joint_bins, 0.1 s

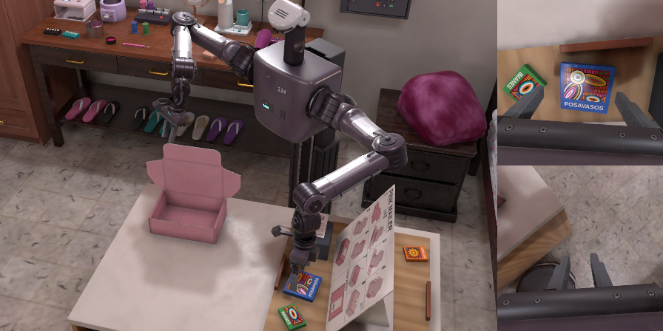R joints 141 75 -136 136 -77 -6 -33, 399 -300 136, 31 -7 -95, -1 -100 7, 30. L joints 121 73 -132 94 -73 3 -137, 470 464 70, 9 6 -99, -91 -40 -11, 110. Torso joints 730. Base. Camera 1387 1216 1450, -53 -57 -63, -74 67 1

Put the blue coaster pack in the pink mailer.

128 128 128 128 128 128 128 70 119 123 127 118 131 138 125 255 128 128 128 128
